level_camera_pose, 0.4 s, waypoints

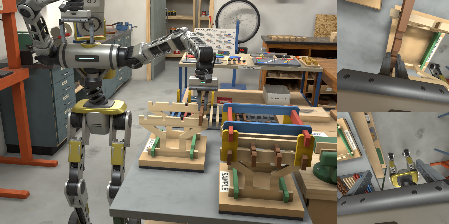R -375 209 1526, 0 100 0, -99 0 11, 110. L 139 445 1358, 0 100 -4, -99 0 14, 12. Base. Camera 661, 0 32 95, 100 -1 0
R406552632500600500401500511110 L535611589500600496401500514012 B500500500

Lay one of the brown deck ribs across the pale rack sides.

L535613590501600499401501513000
